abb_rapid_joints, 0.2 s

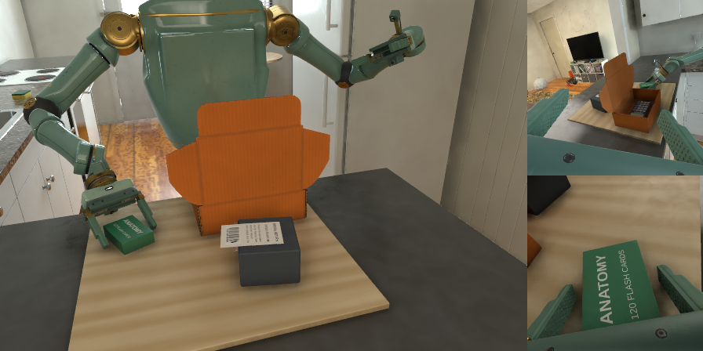R joints 24 52 -42 99 -147 34 5, 537 -273 28, 72 34 -60, 44 -90 1, 100. L joints -13 50 47 108 -74 94 -110, 354 401 336, 50 -87 -7, -80 -43 -42, 110. Torso joints 426. Base. Camera 1361 -188 509, -88 24 -42, 28 96 -3
T_ROB_R: MoveAbsJ [24.4,52.2,-42.3,99.0,-147.4,34.2,4.6], vmax, fine, tool0;
T_ROB_R: g_MoveTo 100.4;
T_ROB_L: MoveAbsJ [-13.4,50.5,47.2,108.0,-73.5,93.9,-110.0], vmax, fine, tool0;
T_ROB_L: g_MoveTo 110.0;
Set_torso [425.9];
Set_base [0.0,0.0,0.0];

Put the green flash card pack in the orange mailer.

T_ROB_R: MoveAbsJ [24.6,52.2,-42.4,99.0,-147.4,34.3,4.6], vmax, fine, tool0;
T_ROB_R: g_MoveTo 60.4;
Set_base [0.2,0.0,0.0];
